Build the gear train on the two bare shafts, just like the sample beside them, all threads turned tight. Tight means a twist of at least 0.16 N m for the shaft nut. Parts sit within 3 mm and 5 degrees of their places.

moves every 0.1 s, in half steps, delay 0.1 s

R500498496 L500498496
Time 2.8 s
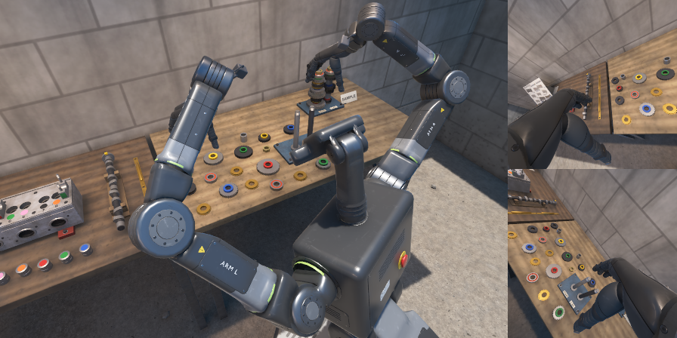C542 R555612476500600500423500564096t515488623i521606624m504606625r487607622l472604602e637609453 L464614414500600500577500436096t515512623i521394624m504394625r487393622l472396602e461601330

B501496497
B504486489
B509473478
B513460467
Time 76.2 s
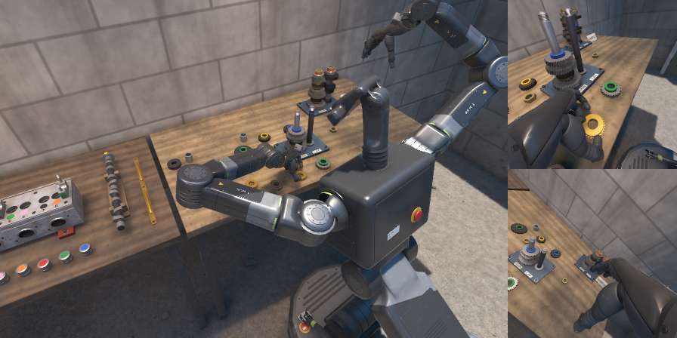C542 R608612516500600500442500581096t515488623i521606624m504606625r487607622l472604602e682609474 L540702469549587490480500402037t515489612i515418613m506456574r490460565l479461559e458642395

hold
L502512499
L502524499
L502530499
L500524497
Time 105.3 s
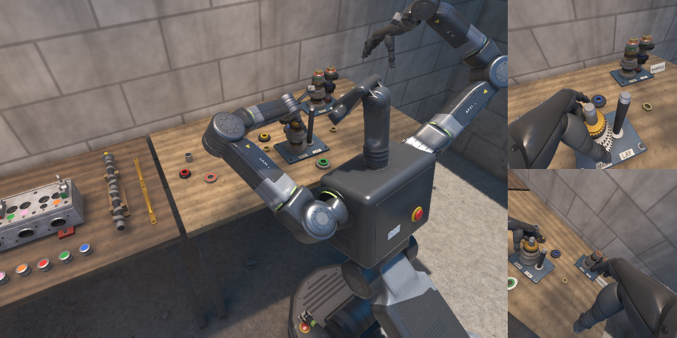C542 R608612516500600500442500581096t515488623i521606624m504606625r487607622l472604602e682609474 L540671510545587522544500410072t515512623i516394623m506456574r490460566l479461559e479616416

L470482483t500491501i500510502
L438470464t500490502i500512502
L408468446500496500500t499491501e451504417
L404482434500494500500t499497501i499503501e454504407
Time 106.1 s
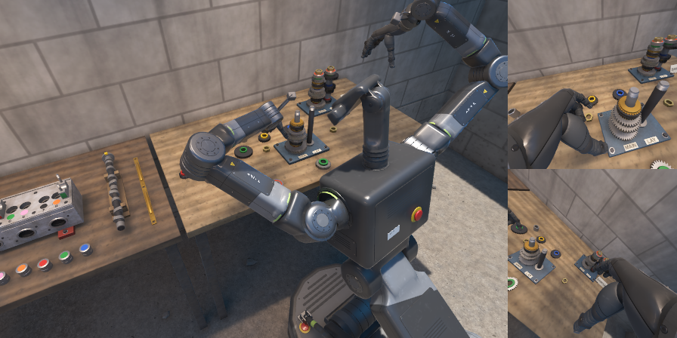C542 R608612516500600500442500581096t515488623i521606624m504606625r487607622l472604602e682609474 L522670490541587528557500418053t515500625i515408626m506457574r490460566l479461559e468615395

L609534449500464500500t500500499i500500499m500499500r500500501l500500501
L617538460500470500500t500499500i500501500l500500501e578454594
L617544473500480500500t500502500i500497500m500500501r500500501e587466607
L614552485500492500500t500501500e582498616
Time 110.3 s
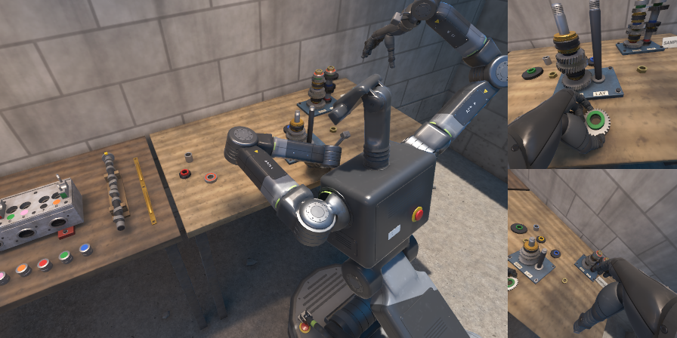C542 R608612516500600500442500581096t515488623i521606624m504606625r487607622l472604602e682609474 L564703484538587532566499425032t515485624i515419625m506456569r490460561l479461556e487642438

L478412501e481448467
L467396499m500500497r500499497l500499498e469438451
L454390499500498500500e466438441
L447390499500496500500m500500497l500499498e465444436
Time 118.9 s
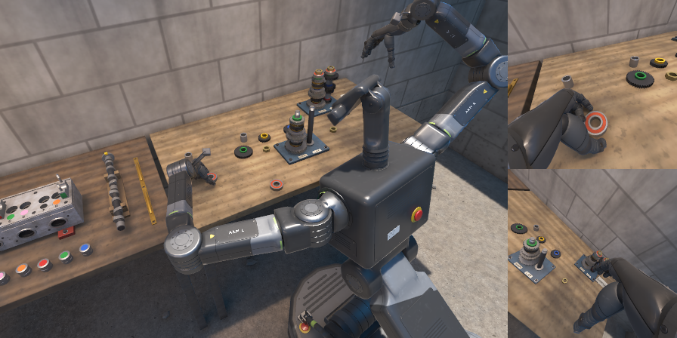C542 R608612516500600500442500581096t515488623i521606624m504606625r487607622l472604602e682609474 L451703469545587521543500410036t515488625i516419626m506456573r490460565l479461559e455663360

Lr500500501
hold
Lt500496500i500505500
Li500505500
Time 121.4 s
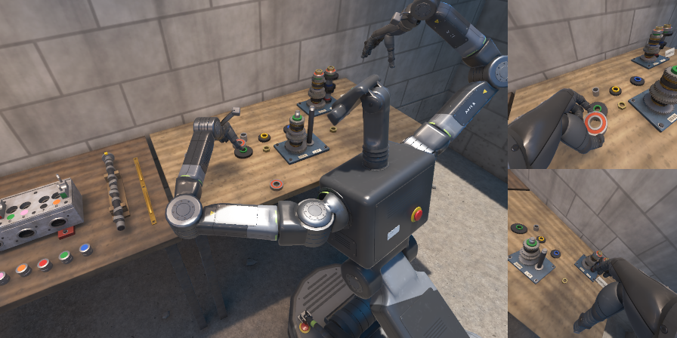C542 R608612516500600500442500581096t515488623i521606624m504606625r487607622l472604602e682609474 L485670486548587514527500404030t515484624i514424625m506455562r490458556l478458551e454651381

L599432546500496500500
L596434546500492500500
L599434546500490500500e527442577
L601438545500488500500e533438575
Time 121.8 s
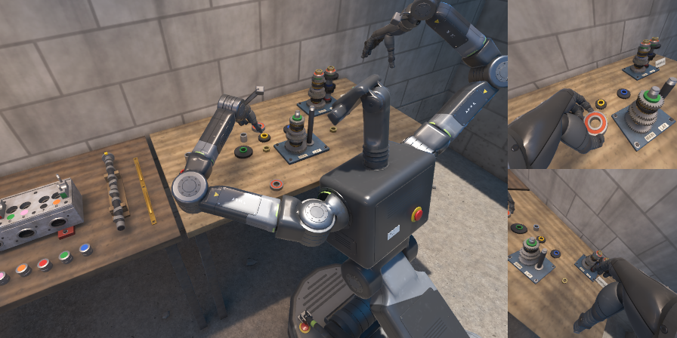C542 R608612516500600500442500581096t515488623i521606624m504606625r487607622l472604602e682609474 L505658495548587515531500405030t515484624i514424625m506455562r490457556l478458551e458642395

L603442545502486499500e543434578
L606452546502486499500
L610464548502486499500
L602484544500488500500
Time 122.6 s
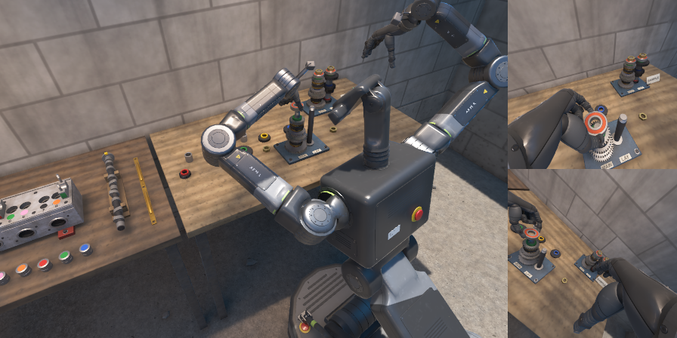C542 R608612516500600500442500581096t515488623i521606624m504606625r487607622l472604602e682609474 L538650509545587522543500410030t515484624i514424625m506455562r490457556l478458551e474627419

hold
hold
L499508498
L497520500t501478495
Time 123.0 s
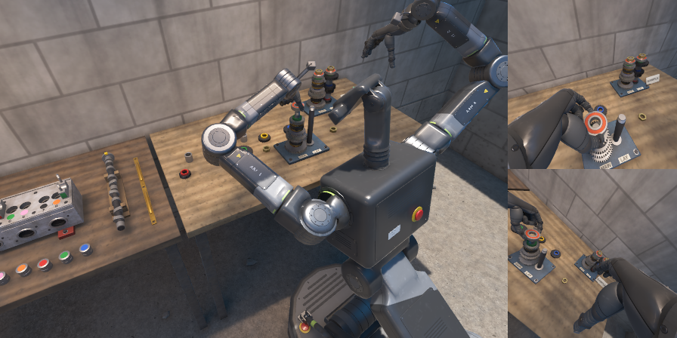C542 R608612516500600500442500581096t515488623i521606624m504606625r487607622l472604602e682609474 L538650509545587522543500410030t515484624i514424625m506455562r490457556l478458551e474627419

L498528497
L499528496
L499532496
L499534498
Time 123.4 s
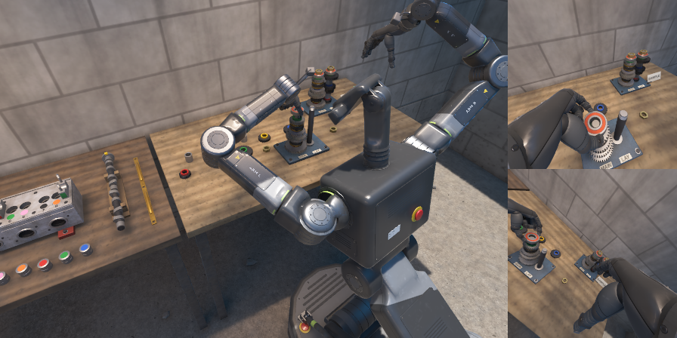C542 R608612516500600500442500581096t515488623i521606624m504606625r487607622l472604602e682609474 L538657509545587522543500410030t514484624i514424625m506455562r490457556l478458551e473630419

L499522498
hold
hold
hold
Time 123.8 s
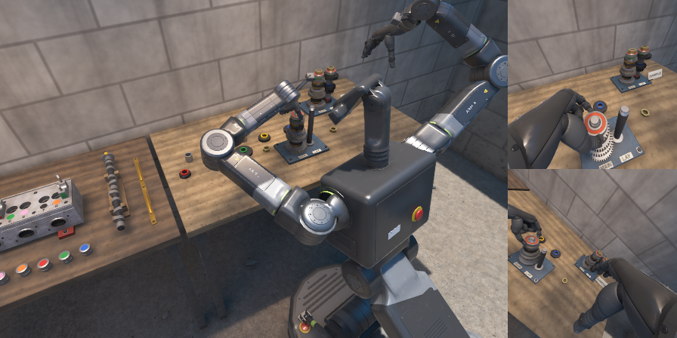C542 R608612516500600500442500581096t515488623i521606624m504606625r487607622l472604602e682609474 L538660510545587522543500410030t514484624i514424625m506455562r490457556l478458551e472631420

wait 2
L496498495
L494498495
hold
L496496495
hold
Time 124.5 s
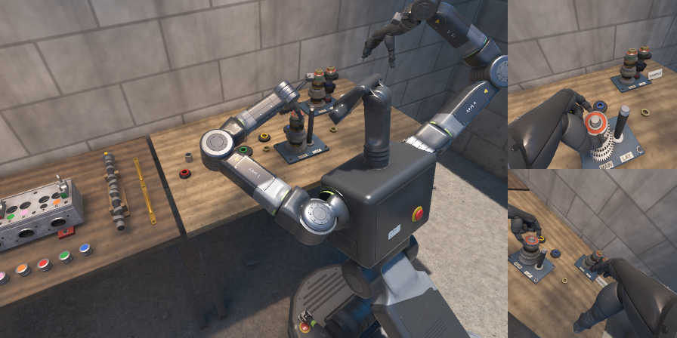C542 R608612516500600500442500581096t515488623i521606624m504606625r487607622l472604602e682609474 L538660509545587522543500410030t515484624i515424625m506455562r490457556l478458551e472632419

hold
Lt500489499i502511499
Lt499500500i500501500
Lt500501500i500499500
L498496497t500501500i499499500
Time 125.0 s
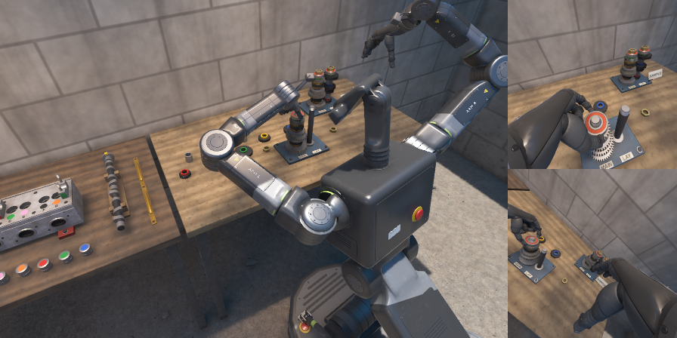C542 R608612516500600500442500581096t515488623i521606624m504606625r487607622l472604602e682609474 L538660509545587522543500410032t515486624i515423625m506455562r490457556l478458551e472632419

Lt500502500i500498500
Lt500502500i500498500
Lt500507500i500492500m500501504r500502504l500502502
Lt500506500m500501506r500501503l501503503
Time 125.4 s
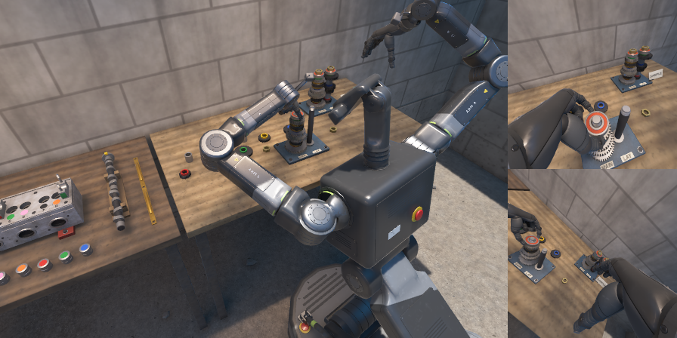C542 R608612516500600500442500581096t515488623i521606624m504606625r487607622l472604602e682609474 L537660509545587522543500410037t515489624i515419626m506455563r490457557l478459552e472632419

Lt500504500m500500506r500502507l501502505
Lm500500506r500500504
L484492492m500500505r500500504
L457482479498504501500m500501504r500500502l500500502e479496466
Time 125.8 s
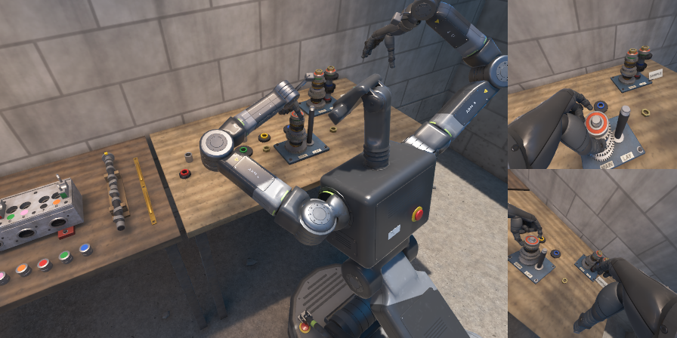C542 R608612516500600500442500581096t515488623i521606624m504606625r487607622l472604602e682609474 L537659509545587522543500410043t515493624i515414626m506456571r490459563l479461556e472632419

L436482475496514505500m500500503r500500502
L430494480496524511500l500500502
L441518491494532515500r500501501
L455534503495536516500r500501501l500500502
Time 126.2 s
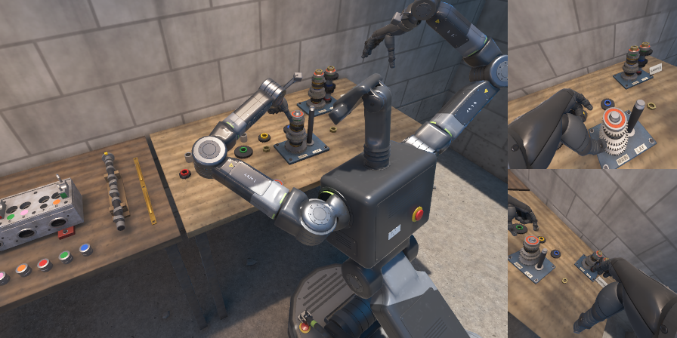C542 R608612516500600500442500581096t515488623i521606624m504606625r487607622l472604602e682609474 L525659506542590514531500405043t515493624i515414626m506456574r490459565l478461559e467634412

L469542508496536518500r500501501
L471546511497536520500
L470548510498536521500
L467552509500534523500
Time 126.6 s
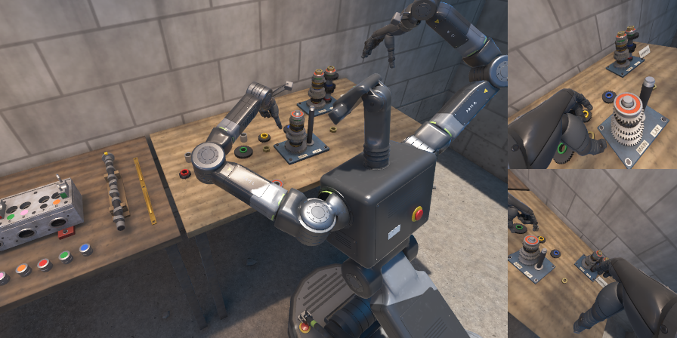C542 R608612516500600500442500581096t515488623i521606624m504606625r487607622l472604602e682609474 L518668508532595502507500400043t515493624i515414626m506456574r490460566l478461560e466640415

L469552508500534523500
L472552509501534522500
L476548508503534520500
L479542506504536519500e500520507
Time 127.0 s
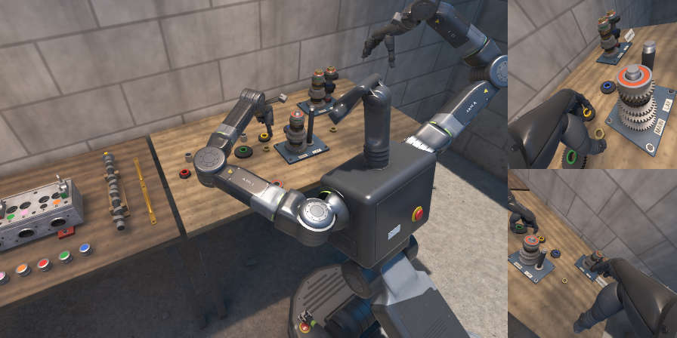C542 R608612516500600500442500581096t515488623i521606624m504606625r487607622l472604602e682609474 L512678510518598497485500401043t515493624i515414626m506456574r490460566l478461560e467646417

L482538503505536516500
L485534504505536516500
L487536502505538514500
L488542501505538514500
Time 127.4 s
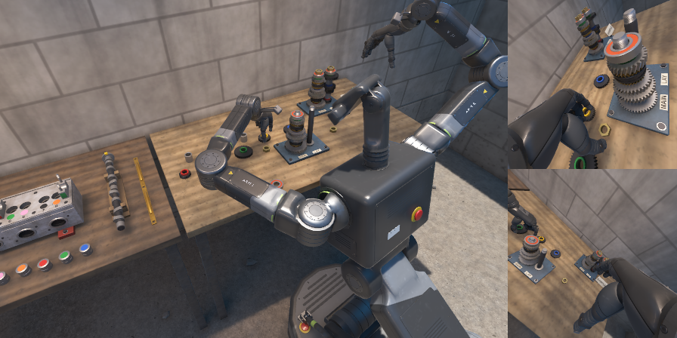C542 R608612516500600500442500581096t515488623i521606624m504606625r487607622l472604602e682609474 L509686511507600497461500408043t515493624i515414626m506456574r490460566l478461560e467650419

L490552500506532511500
L493558500504524509500
L494550499505516506500
hold
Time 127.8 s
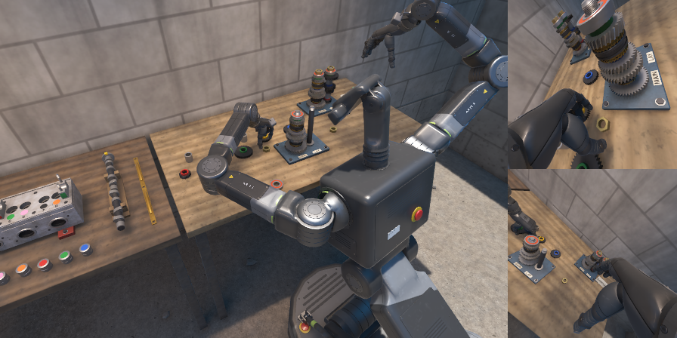C542 R608612516500600500442500581096t515488623i521606624m504606625r487607622l472604602e682609474 L507697512500600499445500416043t515493624i515414626m506456574r490460566l478461560e467657420

L499506498
L500498497
hold
L500500497t500497500i500502500
L503510498500506500500t500491500i500508500
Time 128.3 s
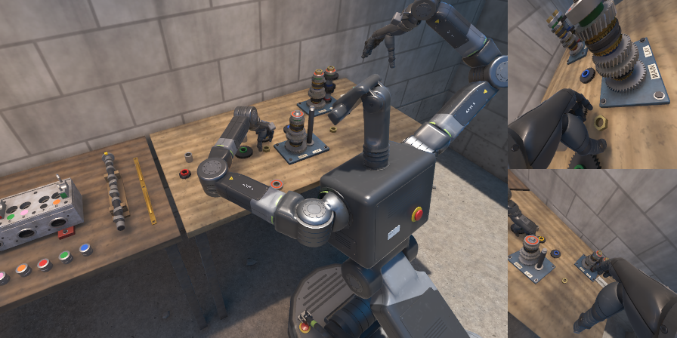C542 R608612516500600500442500581096t515488623i521606624m504606625r487607622l472604602e682609474 L507698512500600500444500417042t515493624i515415626m506456574r490460566l478461560e467658420

L506522498500512500500t500493500
L506528498500512500500t501494500i501505500m500500499l501500499
L503524498t500501500i500502500m500501500l501500500e502510503
Lt500497500i500504500e501502502
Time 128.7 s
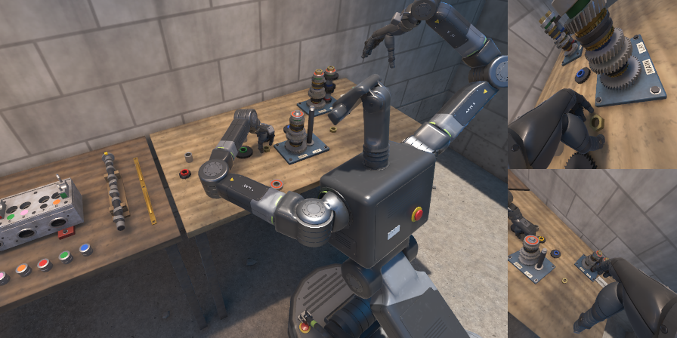C542 R608612516500600500442500581096t515488623i521606624m504606625r487607622l472604602e682609474 L508703512500600500439500421031t515485624i515422626m506456574r490460566l479461560e468661421

L500504497500502500500t500497500
Lt500496500
Lt500495500i500506499m500499500l500500499
Lt500488498i501513497m500500497r500500498l500500498
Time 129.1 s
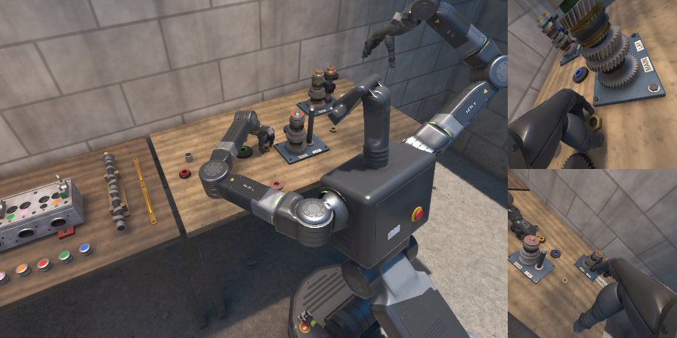C542 R608612516500600500442500581096t515488623i521606624m504606625r487607622l472604602e682609474 L508703512500600500439500421025t515482624i515426625m506457574r490460566l479461560e468661421

Lt500499500i500499500m500499500r500500501l500499500
Lt500500501i500499501m500500501r500500501l500500501
Lt500499500i500500501l500500501
Lt501489498i501511498m500500498r500500498l500500498
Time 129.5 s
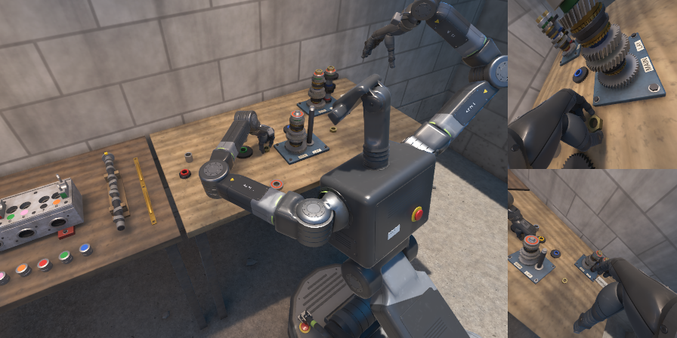C542 R608612516500600500442500581096t515488623i521606624m504606625r487607622l472604602e682609474 L508703512500600500439500421020t515478624i515429625m506457574r490460566l479461560e468661421

Lt501480495i502520495m500500497r500500497
Lt501480495i502519494m500500497r500500497l501500497
Li503519494m500500497r500500497l501499497
Lt502480494m500500497r500500497
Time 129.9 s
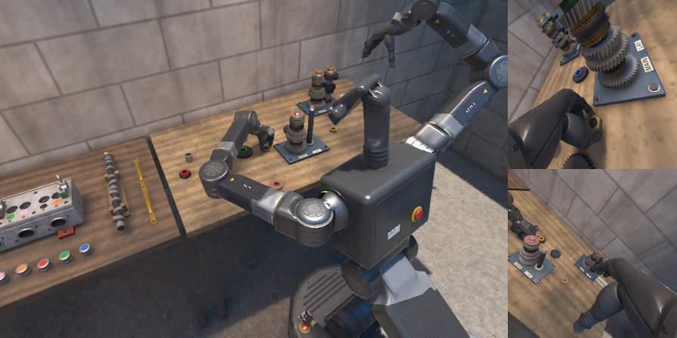C542 R608612516500600500442500581096t515488623i521606624m504606625r487607622l472604602e682609474 L508704512500600500439500421013t515473624i515434625m506457570r490460563l479460556e468661421

L499490498m500500497r500500497l500500498
L500480497500498500500m500500497r500500497l500500498
L502452496500492500500
L505428494500484500500m500500497r500499497l500499498
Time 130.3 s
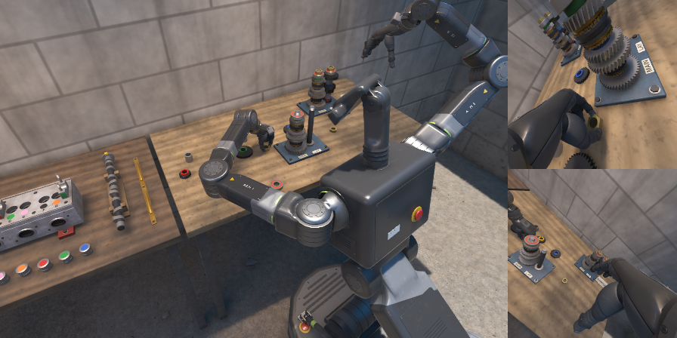C542 R608612516500600500442500581096t515488623i521606624m504606625r487607622l472604602e682609474 L508700512500600499440500420013t515473624i516434625m506457567r490460559l479460554e468659421

L510414493502474499500e496444491
L513420490500466500500
L514430489500460500500m500499498r499499499l500499498
L514440489500460500500
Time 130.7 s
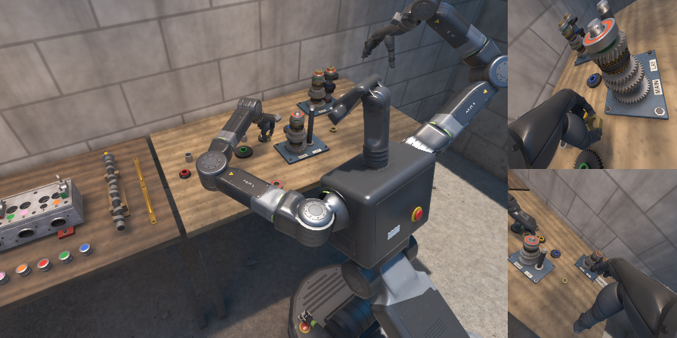C542 R608612516500600500442500581096t515488623i521606624m504606625r487607622l472604602e682609474 L510685511500600500458500409013t515473624i516434625m506456564r490459557l478459552e467648419

L514442489500458500500
L517438490500458500500m500499499r500498499
L522428489500458500500
L526418485500460500500e522434503
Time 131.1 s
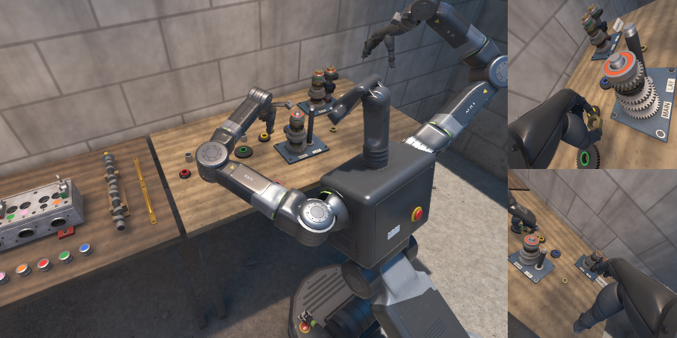C542 R608612516500600500442500581096t515488623i521606624m504606625r487607622l472604602e682609474 L513674509500600500484500401014t515473624i516434625m506455563r490457556l478458551e469638418

L534410485500460500500e531424505
L538406484500460500500
L546416488500458500500
L550434493500458500500
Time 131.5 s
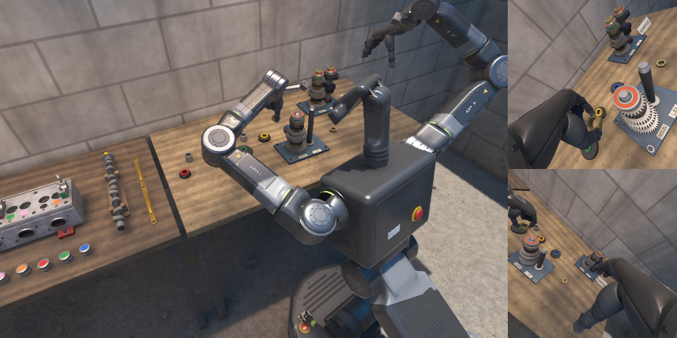C542 R608612516500600500442500581096t515488623i521606624m504606625r487607622l472604602e682609474 L521657506500600500511500401014t515473624i516434625m506455562r490457556l478458550e476624420

L553450498500458500500t503481495
L554462499500460500500
L549478499500466500500
L539492499500474500500
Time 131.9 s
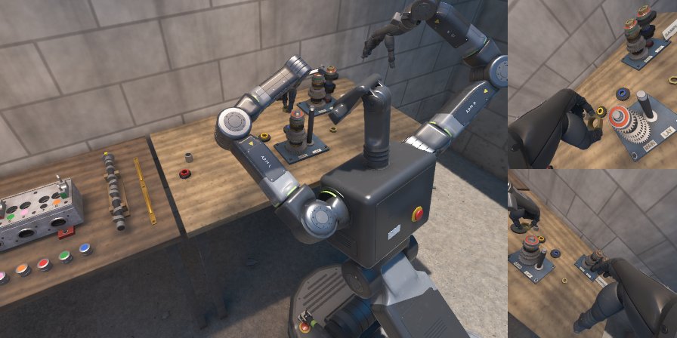C542 R608612516500600500442500581096t515488623i521606624m504606625r487607622l472604602e682609474 L531650506500600500537500407014t516473624i516434625m506455562r490457556l478458550e487615425

L520498497500484500500
hold
hold
hold
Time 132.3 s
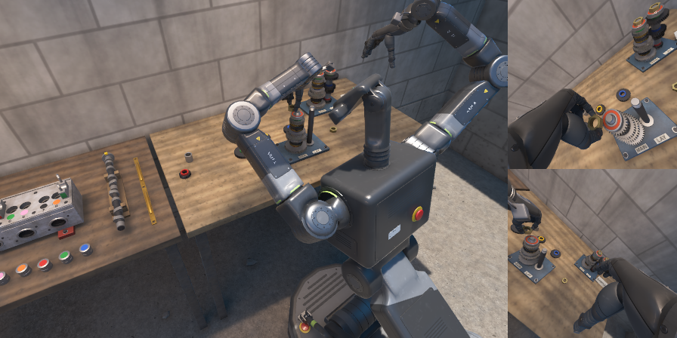C542 R608612516500600500442500581096t515488623i521606624m504606625r487607622l472604602e682609474 L533650506500600500543500410014t516473624i516434625m506455562r490457556l478458550e490614427

L500498497
hold
hold
L503500498
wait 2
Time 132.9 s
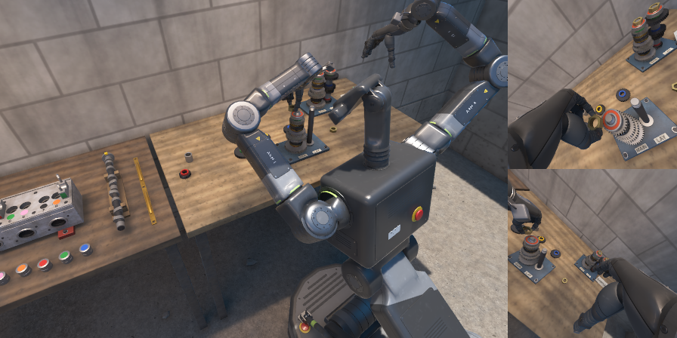C542 R608612516500600500442500581096t515488623i521606624m504606625r487607622l472604602e682609474 L534650507500600500543500410014t516473624i516434625m506455562r490457556l478458550e490614427

hold
L514498505e516494508
L527500513e529490516
L531506515e528498521
L523510510e518504517
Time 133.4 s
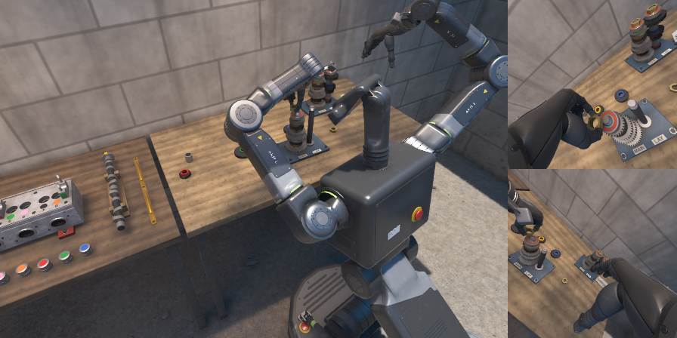C542 R608612516500600500442500581096t515488623i521606624m504606625r487607622l472604602e682609474 L537651508500600500543500410014t516473624i516434625m506455562r490457556l478458550e494613429

L511518504
L502522499
L499516496500506500500
L499506496500516500500
